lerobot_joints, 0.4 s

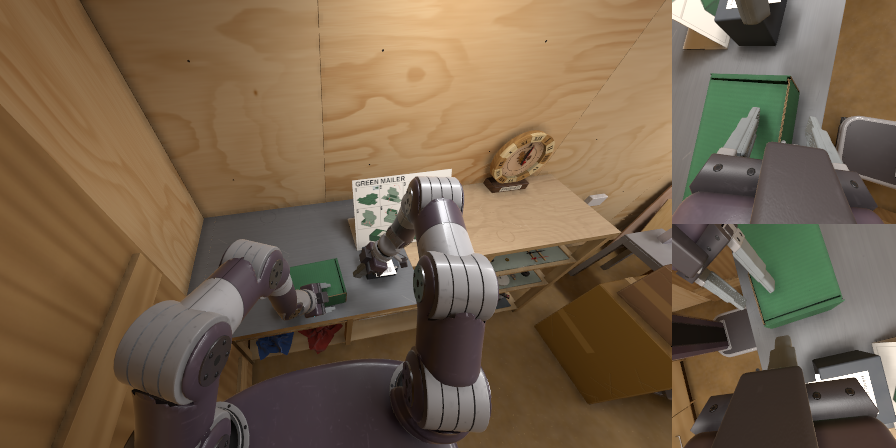R joints 14 41 32 87 -127 -37 34, 448 -176 1036, 4 48 -87, 99 -10 -1, 0. L joints -26 35 64 76 -33 -36 -35, 411 -63 977, 36 -53 -77, -91 -4 -40, 67. Torso joints 921. Base. Camera 19 -16 1795, 65 -13 -75, -19 -98 0
{"right_j1.pos": 14.0, "right_j2.pos": 41.3, "right_j3.pos": 32.0, "right_j4.pos": 87.4, "right_j5.pos": -126.9, "right_j6.pos": -36.8, "right_j7.pos": 33.8, "right_grip.pos": 0, "left_j1.pos": -26.2, "left_j2.pos": 35.2, "left_j3.pos": 63.7, "left_j4.pos": 76.2, "left_j5.pos": -32.9, "left_j6.pos": -35.9, "left_j7.pos": -34.6, "left_grip.pos": 71, "t1.pos": 921.2, "forward.pos": 0.0, "left.pos": 0.0, "turn_left.pos": 0.0}

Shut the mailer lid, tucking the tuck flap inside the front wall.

{"right_j1.pos": 15.2, "right_j2.pos": 34.5, "right_j3.pos": 40.1, "right_j4.pos": 89.3, "right_j5.pos": -114.4, "right_j6.pos": -30.6, "right_j7.pos": 18.8, "right_grip.pos": 14, "left_j1.pos": -26.3, "left_j2.pos": 33.0, "left_j3.pos": 63.7, "left_j4.pos": 78.1, "left_j5.pos": -33.0, "left_j6.pos": -35.3, "left_j7.pos": -34.0, "left_grip.pos": 71, "t1.pos": 921.0, "forward.pos": 0.1, "left.pos": -0.1, "turn_left.pos": 0.0}
